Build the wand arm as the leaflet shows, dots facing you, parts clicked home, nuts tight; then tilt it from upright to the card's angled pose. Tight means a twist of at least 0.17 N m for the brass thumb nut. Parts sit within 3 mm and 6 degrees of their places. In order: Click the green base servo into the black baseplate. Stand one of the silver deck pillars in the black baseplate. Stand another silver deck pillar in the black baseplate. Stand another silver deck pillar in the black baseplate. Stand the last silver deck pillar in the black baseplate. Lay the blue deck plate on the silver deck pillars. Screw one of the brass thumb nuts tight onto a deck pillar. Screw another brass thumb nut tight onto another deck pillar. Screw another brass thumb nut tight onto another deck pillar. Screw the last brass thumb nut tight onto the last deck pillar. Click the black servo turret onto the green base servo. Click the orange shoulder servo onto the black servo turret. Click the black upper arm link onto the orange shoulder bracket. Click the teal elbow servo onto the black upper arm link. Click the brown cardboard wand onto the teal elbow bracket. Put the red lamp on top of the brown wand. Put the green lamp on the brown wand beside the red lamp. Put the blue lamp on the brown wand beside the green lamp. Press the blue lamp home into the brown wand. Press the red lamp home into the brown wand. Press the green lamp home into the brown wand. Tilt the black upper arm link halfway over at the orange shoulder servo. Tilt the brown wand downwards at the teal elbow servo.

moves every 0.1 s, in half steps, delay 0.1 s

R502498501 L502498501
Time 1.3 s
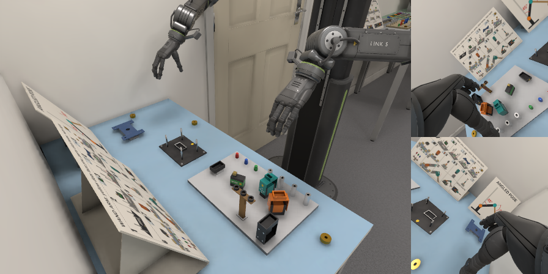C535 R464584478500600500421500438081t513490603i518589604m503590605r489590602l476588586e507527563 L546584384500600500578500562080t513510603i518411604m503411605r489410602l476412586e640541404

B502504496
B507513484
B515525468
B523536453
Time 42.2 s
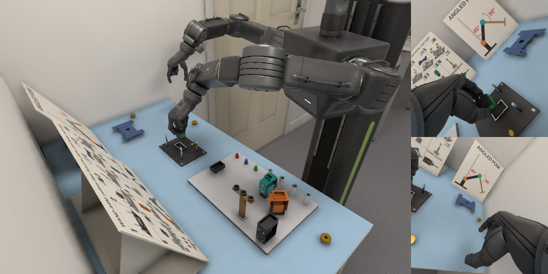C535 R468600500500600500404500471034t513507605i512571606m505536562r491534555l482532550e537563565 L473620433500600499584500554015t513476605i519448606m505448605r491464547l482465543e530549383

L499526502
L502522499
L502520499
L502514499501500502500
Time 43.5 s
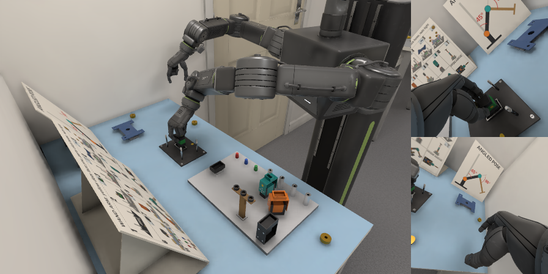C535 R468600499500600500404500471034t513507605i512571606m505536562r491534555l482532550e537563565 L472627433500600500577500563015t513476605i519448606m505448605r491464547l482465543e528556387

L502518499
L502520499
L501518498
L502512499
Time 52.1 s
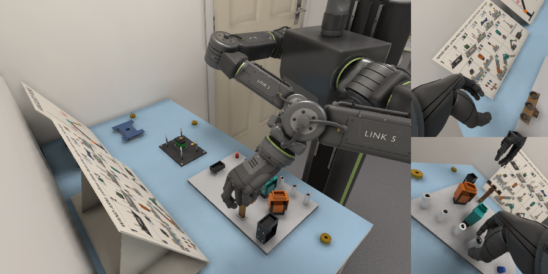C535 R543630388500600500422500437017t513519605i513560605m505536562r491534556l482533550e511558453 L516600337500600500596500528033t513484604i520438605m506438606r492466555l482467550e610560320

hold
Rt500507499i500496500
hold
Rt500506500i500496500
Rt500504500i500496500
Rt500503500i500496500
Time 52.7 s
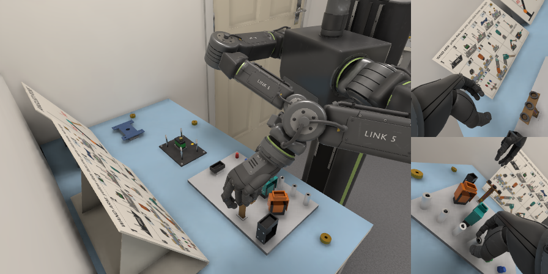C535 R544630388500600500422500437009t513525604i513556605m505536562r491534556l482533550e511558453 L516600337500600500596500528033t513484604i520438605m506438606r492466555l482467550e610560320

Rt500504500i500496500
Rt500504500i500496500
Rt500504500i500495500
Rt500502499i500497499
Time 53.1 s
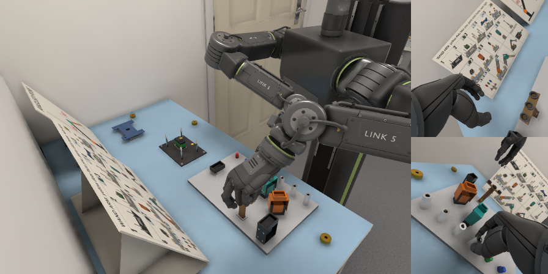C535 R544630388500600500422500437004t513528605i513552606m505536562r491534556l482533550e511558453 L516600337500600500596500528033t513484604i520438605m506438606r492466555l482467550e610560320

Rt501506498i501494498m500500498r500500498l501500498
R501496502m500500497
R501490502t500509498i501493498r500500497
R501480502t500508498m500500497l500500498
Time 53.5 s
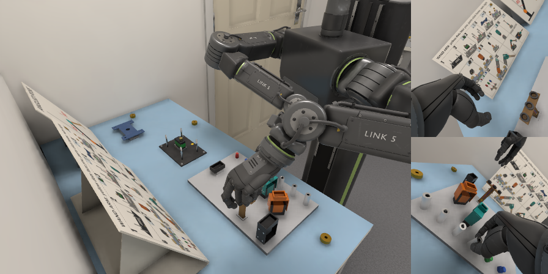C535 R543630388500600500422500437003t513529604i513551605m505537561r491534554l482533549e511558453 L516600337500600500596500528033t513484604i520438605m506438606r492466555l482467550e610560320

R501470502t500505499i500495499m500500497r500500498l500500498e501480504
R501460502r500500498l500500498e503470505
R502450501r500501498e504458507
R489444509e496456522
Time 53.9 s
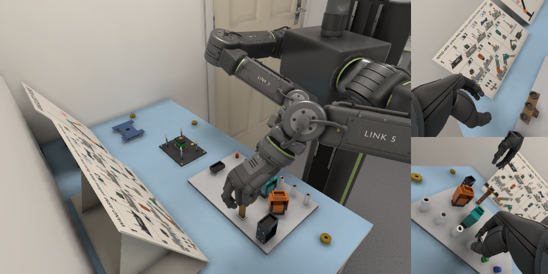C535 R543626388500600500422500437002t512529605i513551606m505537557r492534552l482534547e511555453 L516600337500600500596500528033t513484604i520438605m506438606r492466555l482467550e610560320

R465440521
R433446539
R405454557e459458601
R388464566e459462617
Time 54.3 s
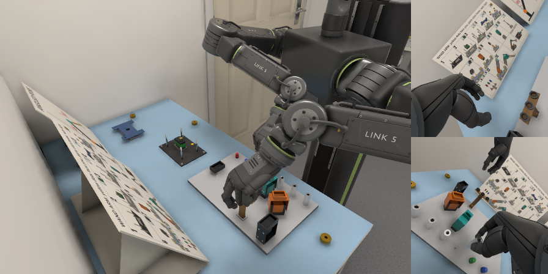C535 R539617391500600500422500437002t512529605i513551606m505537557r492535551l482533546e509549460 L516600337500600500596500528033t513484604i520438605m506438606r492466555l482467550e610560320

R378472572e463470625
R376478573e468484628
R373482575t501507498i501494498e475494628
R373486575t501508498i501493498e482502624
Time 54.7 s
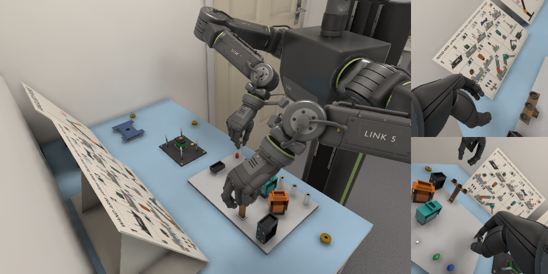C535 R520612401500600500422500437002t512529605i513551606m505537557r492535551l482533546e502543479 L516600337500600500596500528033t513484604i520438605m506438606r492466555l482467550e610560320

R373488575i501492498m500500499r500501499l500501499e490506618
R373490575499500502500t501509497m500501498r500501498e496510611
R373492575l500501498e501514602
R373494575i501492497e505512593
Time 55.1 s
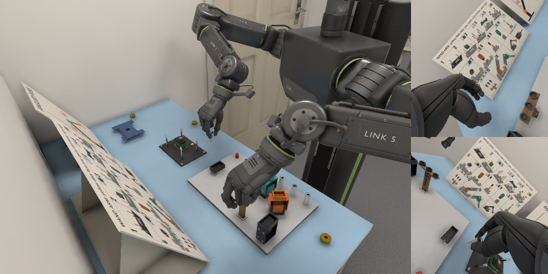C535 R499610413500600500422500437002t513530605i513551606m505537556r492535550l482534545e500544499 L516600337500600500596500528033t513484604i520438605m506438606r492466555l482467550e610560320

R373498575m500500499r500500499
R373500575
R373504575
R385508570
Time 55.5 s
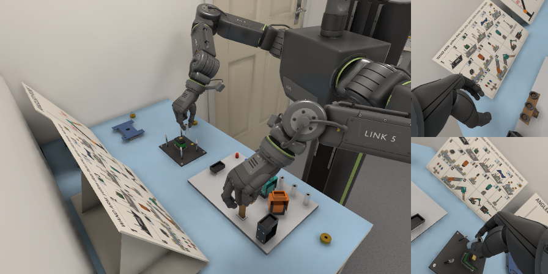C535 R478609425500600500422500437002t513530604i513551605m505538555r492535548l482535544e501546513 L516600337500600500596500528033t513484604i520438605m506438606r492466555l482467550e610560320

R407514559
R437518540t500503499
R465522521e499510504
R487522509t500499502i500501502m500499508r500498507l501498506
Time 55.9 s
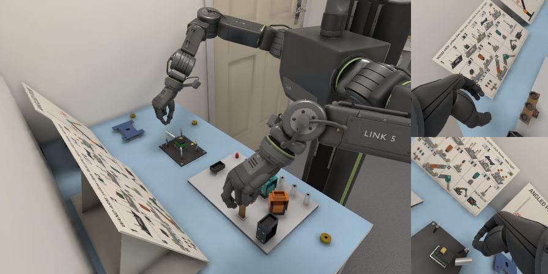C535 R462611434500600500422500437000t513535603i514545604m505537554r492535548l482535544e502551520 L516600337500600500596500528033t513484604i520438605m506438606r492466555l482467550e610560320

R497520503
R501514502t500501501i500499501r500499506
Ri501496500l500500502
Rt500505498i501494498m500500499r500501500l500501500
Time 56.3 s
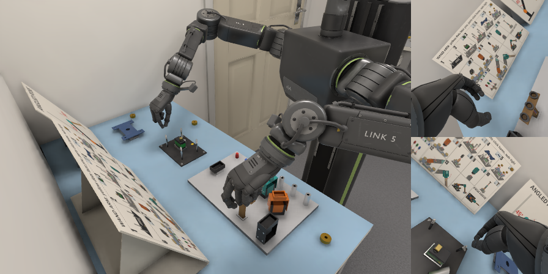C535 R460615435500600500422500437000t513534605i514546606m505536562r492533555l482533549e502552520 L516600337500600500596500528033t513484604i520438605m506438606r492466555l482467550e610560320

Rt500508497i501491497m500500497r500500498l500500498
Rt500506498i500494498
Rt500505499i500496499m500500498r500500498l500500498
R501496502495506496500t500499500i500501500
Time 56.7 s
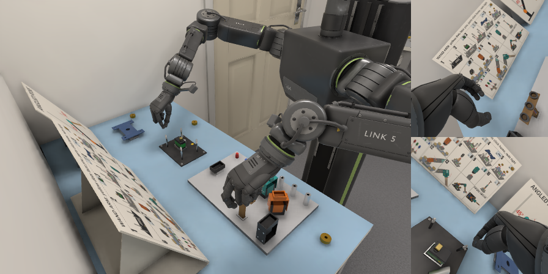C535 R460615435500600500422500437000t512536604i514544605m505536560r492534554l482533548e501552520 L516600337500600500596500528033t513484604i520438605m506438606r492466555l482467550e610560320

R503492505490514493500t500486501i499514501m500500501r500500501l500500501
R508490508484524489500t500475500i499524500m500500503
R515490513481532486500t500475500i499524499r500500502
R520494516477536485500l500500501
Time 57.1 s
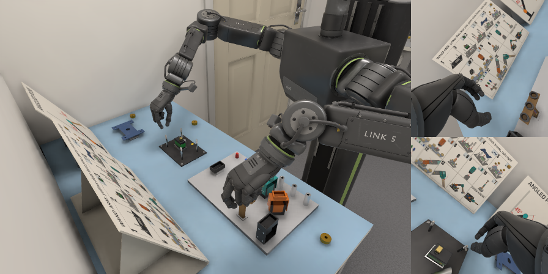C535 R460615436502600495418499442009t512524605i513556607m505536560r492534554l482533549e502552521 L516600337500600500596500528033t513484604i520438605m506438606r492466555l482467550e610560320

R522498517475538487500i500506499r500500501l500500501
R522502519472538488500
R522504519472538488500
R524504517472536490500
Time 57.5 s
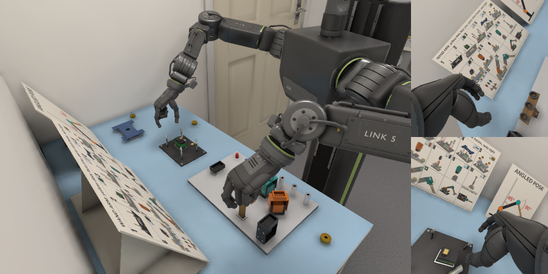C535 R463614438508598481408499460033t512508605i513570605m505536562r492534555l482533550e503555527 L516600337500600500596500528033t513484604i520438605m506438606r492466555l482467550e610560320

R524506517471536492500e513520535
R524508517471536494500
R524510517471538494500
R524512517470538496500
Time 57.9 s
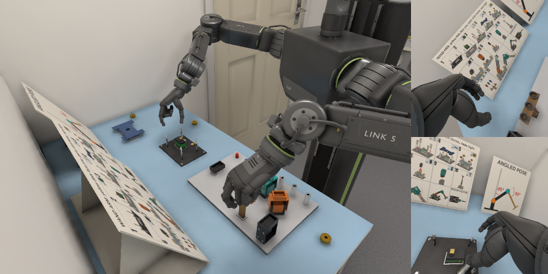C535 R467615440507593464402499480033t512508604i513570605m505536562r492534555l482533550e505558532 L516600337500600500596500528033t513484604i520438605m506438606r492466555l482467550e610560320

R522514517469538498500
R523516515471536500500
R521518512471536500500
R518516511472534503500
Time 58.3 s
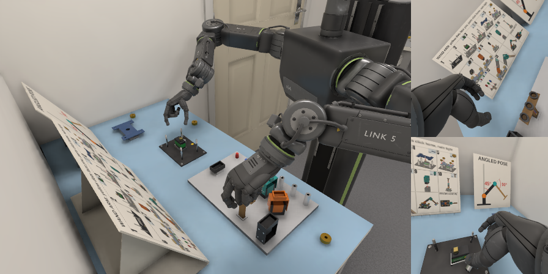C535 R470617442499586448400500501033t512508604i513570605m505536562r492534555l482533550e508564537 L516600337500600500596500528033t513484604i520438605m506438606r492466555l482467550e610560320

R512516508474530503500
R507516506482522503500
R503518503
R501514502
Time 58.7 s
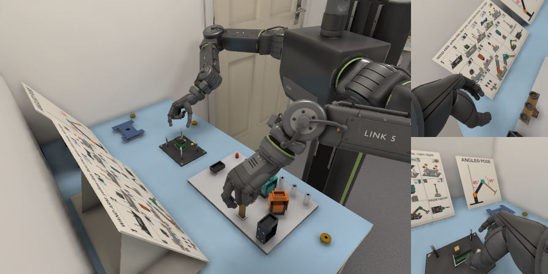C535 R472619443488577438402500519033t512508604i513570605m505536562r492534555l482533550e509571539 L516600337500600500596500528033t513484604i520438605m506438606r492466555l482467550e610560320

R502508501
hold
hold
hold
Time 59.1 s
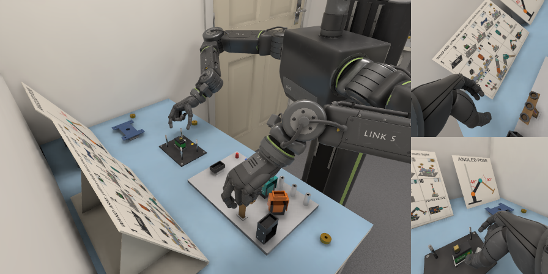C535 R472621443486577437402500521033t512508604i513570605m505536562r492534555l482533550e509572539 L516600337500600500596500528033t513484604i520438605m506438606r492466555l482467550e610560320

R501524502e497504495
R501548502
R501566502501500498500
R502568501
R502560501
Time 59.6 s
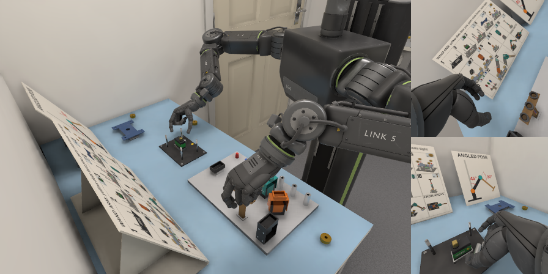C535 R472627443486577437402500521033t512508604i513570605m505536562r492534555l482533550e508575538 L516600337500600500596500528033t513484604i520438605m506438606r492466555l482467550e610560320

R502548501m500500501
R502530501
hold
hold
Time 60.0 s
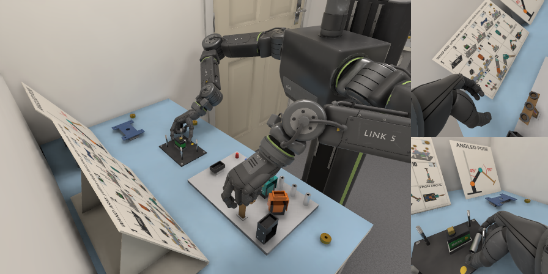C535 R472636443487577437402500521033t512508604i513570605m505536562r492534555l482533550e508579537 L516600337500600500596500528033t513484604i520438605m506438606r492466555l482467550e610560320

hold
hold
Rt500505500i500494500
Rt500511500i500488500
Rt500512500
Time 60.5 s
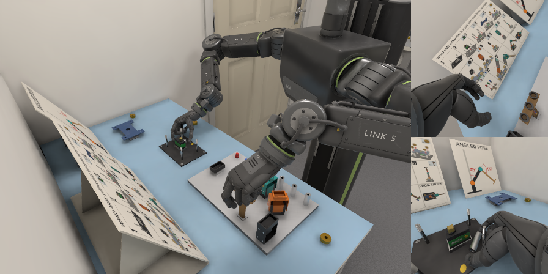C535 R472636443487577437402500521030t513509605i513568605m505536562r492534555l482533550e508580537 L516600337500600500596500528033t513484604i520438605m506438606r492466555l482467550e610560320

Rt499503500i500497500
Rt499506499i500494499m500500498r500500499l501500499
Rt500508498i501490498m500500497r500500497l501500498
R500496500i501491498
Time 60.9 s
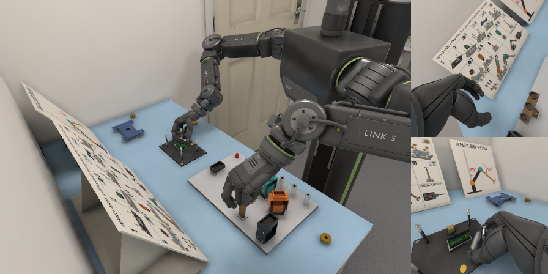C535 R472636443487577437402500521021t513516605i513562605m505537561r492534555l482533549e508580536 L516600337500600500596500528033t513484604i520438605m506438606r492466555l482467550e610560320

R500490500t500510498i501489498m500500497l501500498
R500480500m500500497r500500498l500500498
R501470502t500507499i500493499r500500498e499482504
R501460502t500504500i500496500m500500497r500500498l500500498e499476504
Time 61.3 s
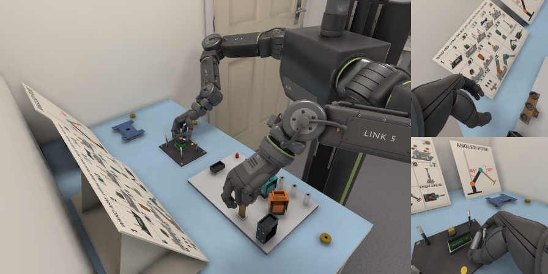C535 R472635443487577438402500521019t513517604i513560605m505537557r492534552l483533547e508579536 L516600337500600500596500528033t513484604i520438605m506438606r492466555l482467550e610560320

R501448502r500501498l500501499e500468508
R499436504m500500499r500501499e502466509
R498420508m500500501e506458516
R490412522498504499500e512454522
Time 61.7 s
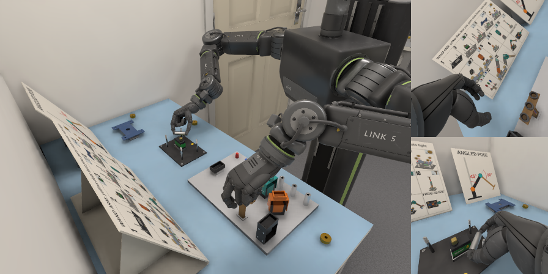C535 R472626443487577437402500521020t513516605i512561605m505537555r492534550l482534545e508575538 L516600337500600500596500528033t513484604i520438605m506438606r492466555l482467550e610560320

R479408546498512499500
R468434570500522500500
R461478589500528500500
R461532589500532500500t500506499i501494499
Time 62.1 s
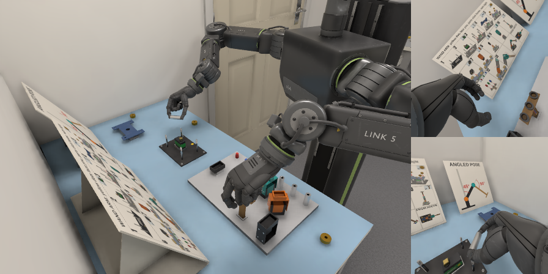C535 R468614450482577438404501528020t513516605i512561605m505537556r492534550l482534545e511568543 L516600337500600500596500528033t513484604i520438605m506438606r492466555l482467550e610560320

R464576577499536502500t500505499i501496499e514530516
R476594556499536502500i501495499
R486590534499532502500
R498570516500524500500t501506499i501494499
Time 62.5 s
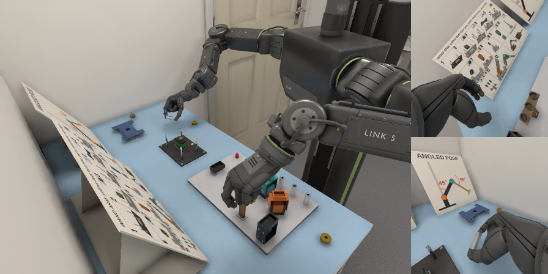C535 R462624462471576442411501546020t513516604i513561605m505537556r492534550l482534545e515571547 L516600337500600500596500528033t513484604i520438605m506438606r492466555l482467550e610560320

R500550506t501505499i501495499m500500499
R501534502
R501524502t500504500m500501500
R502516501m500500501
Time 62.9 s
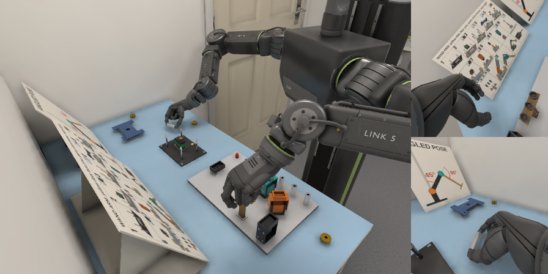C535 R461633464466576445415501553020t513516604i513561605m505537556r492534550l482534545e513576545 L516600337500600500596500528033t513484604i520438605m506438606r492466555l482467550e610560320

hold
hold
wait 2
R501500502499502502500
R501502502501502502500
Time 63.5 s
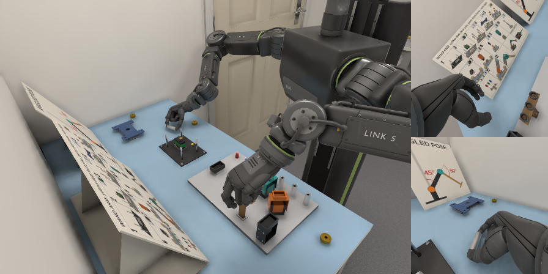C535 R462635463466576445415501553021t513516605i513561605m505537557r492534550l482534545e513577544 L516600337500600500596500528033t513484604i520438605m506438606r492466555l482467550e610560320

R501506502
R501510502
R501512502t501505499i499496499r499500501
R502512501
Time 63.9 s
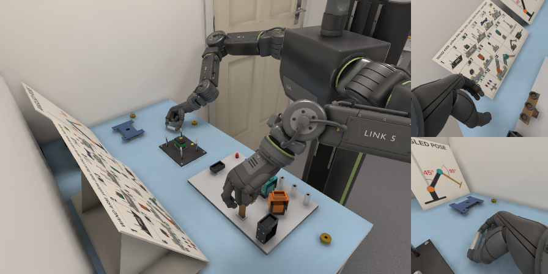C535 R461636464465576446416499554021t513516605i513561605m505537557r492534550l482534545e513578544 L516600337500600500596500528033t513484604i520438605m506438606r492466555l482467550e610560320

R502508501
R500506500
hold
hold
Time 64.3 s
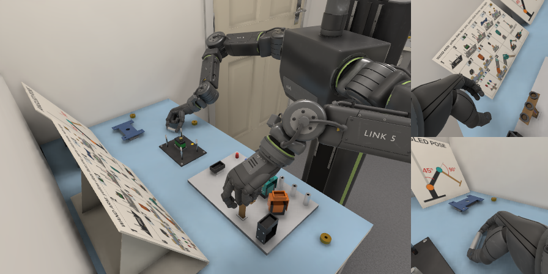C535 R461637464465577446416499554020t514516604i512561605m505537557r491534551l482534546e513579543 L516600337500600500596500528033t513484604i520438605m506438606r492466555l482467550e610560320

hold
Rt500503500i501497500
Rt500501500i500499500
Rt500499500i500501500
Rt500499500i500501500
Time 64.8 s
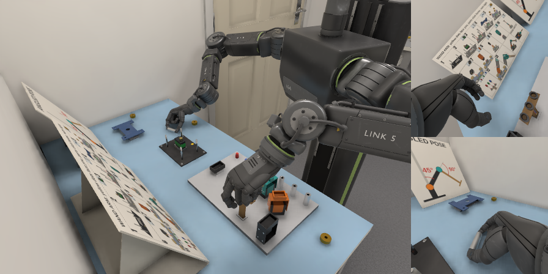C535 R461638464465577446416499554021t514516605i512561605m505537557r491534551l482534546e513579543 L516600337500600500596500528033t513484604i520438605m506438606r492466555l482467550e610560320

Rt500498500i500502500
Rt500497500i500503500
Rt500494500i500507500m500500501r500500501l500500501
Rt500494500i500507500m500500503r500500502
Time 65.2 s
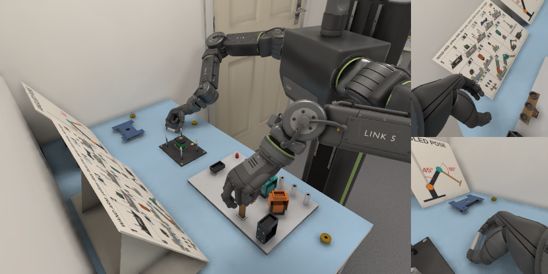C535 R461638464465577446416499554024t513514605i512563605m505537557r491534551l482534546e513579543 L516600337500600500596500528033t513484604i520438605m506438606r492466555l482467550e610560320

Rt499496500m500500504r500499502l500500501
Rm500500504r500499502l500500501
Rr500500502l500500501
Rr500500502l500500501
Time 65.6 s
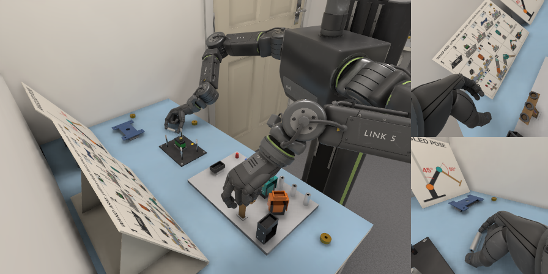C535 R461638464465577446416499554032t513509605i512570605m505536561r491533553l482534547e513579543 L516600337500600500596500528033t513484604i520438605m506438606r492466555l482467550e610560320

Rt499499500m500500501l500500501
Rr500500501l500500501
R501498502i501500500
R505496505l501500501
R506490508r500500501
R512476518
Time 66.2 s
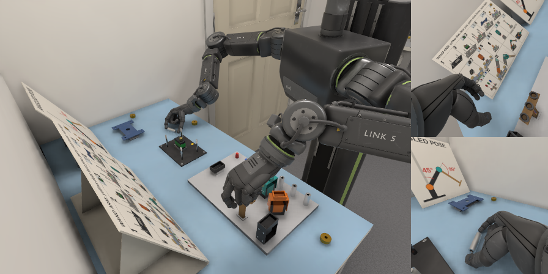C535 R462637464465577446416499554033t512508605i513570605m505536562r491534555l482534549e513579543 L516600337500600500596500528033t513484604i520438605m506438606r492466555l482467550e610560320

R516464525l500499501e517474528
R520456531e524474534
R520458531501498498500e526472534
R514468523505492495500e522478527
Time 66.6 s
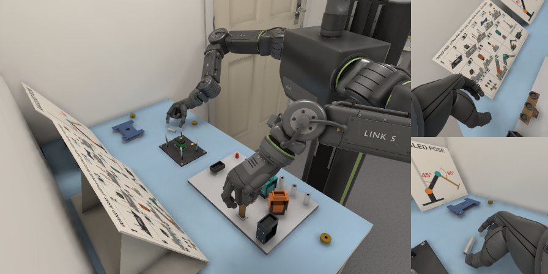C535 R464632468465576446416499554033t512508605i513570605m505536562r491533556l482533550e515576547 L516600337500600500596500528033t513484604i520438605m506438606r492466555l482467550e610560320

R507478512512484493500
R499486502522474489500
R499488498527468487500
R497488495530466488500
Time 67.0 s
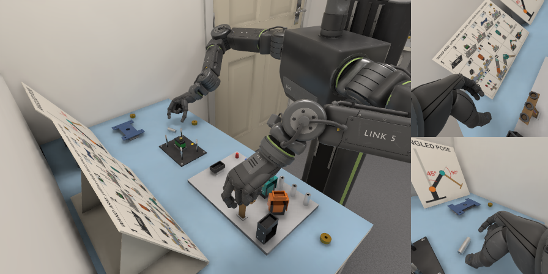C535 R465629470473582449411499546033t512508605i513570605m505536562r491533556l482533550e518573551 L516600337500600500596500528033t513484604i520438605m506438606r492466555l482467550e610560320

R497488495530464488500
R497488495532464490500
R498490493532464490500
R496490491533464493500
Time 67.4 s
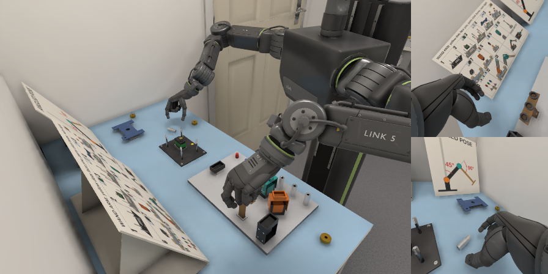C535 R465627469488591461404499527033t512508605i513570605m505536562r491533556l482533550e517569550 L516600337500600500596500528033t513484604i520438605m506438606r492466555l482467550e610560320

R496490491535464493500
R498492491535464495500
R499492489534464497500e480474476
R499492489533464501500e480474474
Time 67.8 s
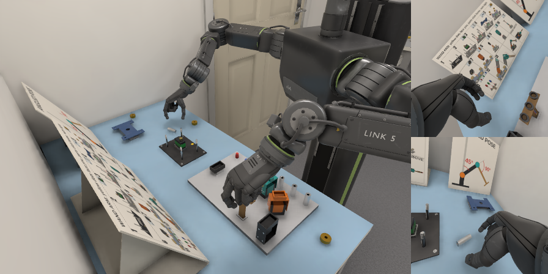C535 R465626468498597478400500507033t512508605i513570605m505536562r491533556l482533550e514565547 L516600337500600500596500528033t513484604i520438605m506438606r492466555l482467550e610560320

R499492489535464501500
R499494489534464503500
R501494490534464505500
R501494490533464507500
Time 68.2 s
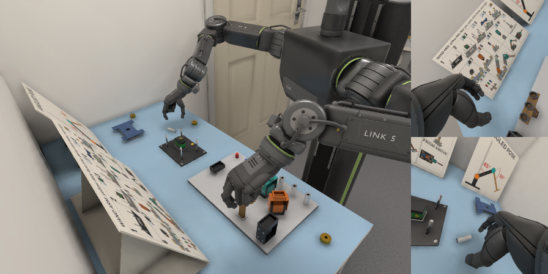C535 R464625467500600497401499486033t512508605i513570605m505536562r491533556l482533550e511562542 L516600337500600500596500528033t513484604i520438605m506438606r492466555l482467550e610560320

R501494490533464509500
R501496490533466509500
R503496490532466511500
R503496488532464513500e487482473
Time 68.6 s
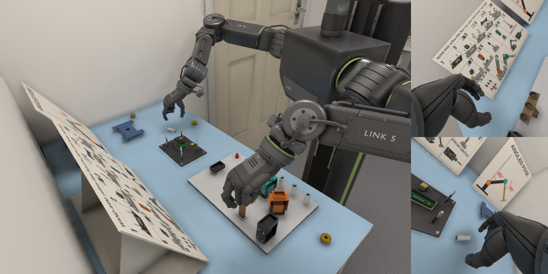C535 R464625466494599515406499466033t512508605i513570605m505536562r491533556l482533550e509559538 L516600337500600500596500528033t513484604i520438605m506438606r492466555l482467550e610560320

R503496488531464515500e488482476
R503498490531464517500e489484474
R503498490528464518500
R503498490528464518500
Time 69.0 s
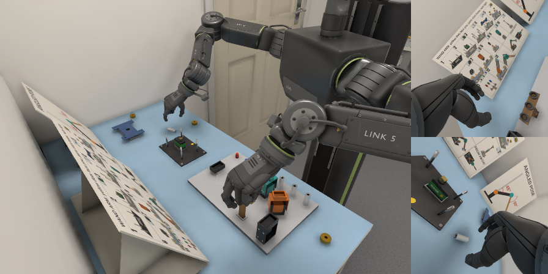C535 R464624464481594529415499448033t512508605i513570605m505536562r491533556l482533550e507557534 L516600337500600500596500528033t513484604i520438605m506438606r492466555l482467550e610560320

R505500491528464520500
R505500491527464522500
R504502493525464523500
R504502493522464525500
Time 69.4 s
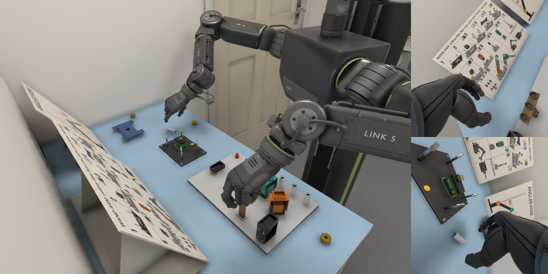C535 R464624463464585538427500432033t512508605i513570605m505536562r491533556l482533550e505555531 L516600337500600500596500528033t513484604i520438605m506438606r492466555l482467550e610560320

R504504493522466525500
R505506495518468524500
R505506497515472521500
R504510499510480515500e500518506
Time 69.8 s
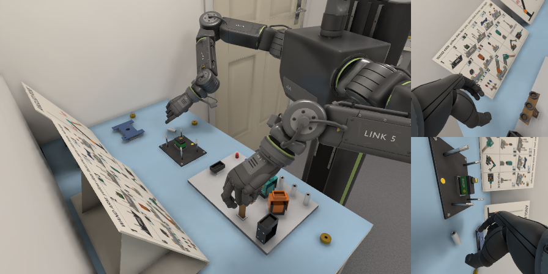C535 R463624462446574539441500419033t512508605i513570605m505536562r491533556l482533550e505556531 L516600337500600500596500528033t513484604i520438605m506438606r492466555l482467550e610560320

R502512501e500524508
R501512502
R499506502500500500500
R501502502
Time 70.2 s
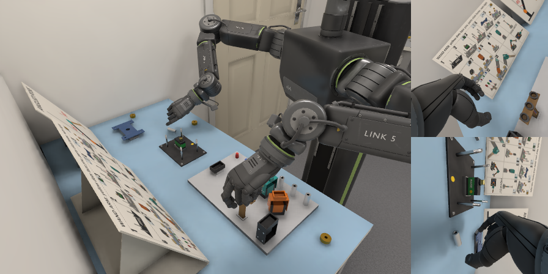C535 R463626461439570538447500415033t512508605i513570605m505536562r491533556l482533550e505559532 L516600337500600500596500528033t513484604i520438605m506438606r492466555l482467550e610560320

hold
hold
R504510501t501505500i500494500
R504518501499500498500t501511500i500488500
R504518501t500512500
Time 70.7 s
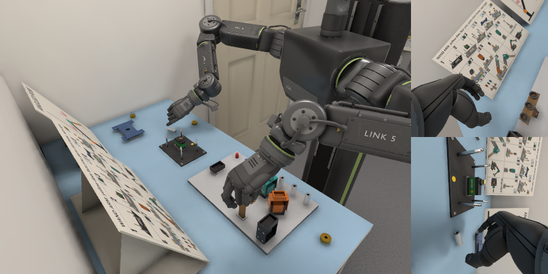C535 R464627461440571538447500415030t513510605i513567605m505536562r491533556l482533550e505560532 L516600337500600500596500528033t513484604i520438605m506438606r492466555l482467550e610560320

R502510501t500504500i500496500r500500499
hold
R502504501t500499500
R502522501t500505499i500496499m500500499
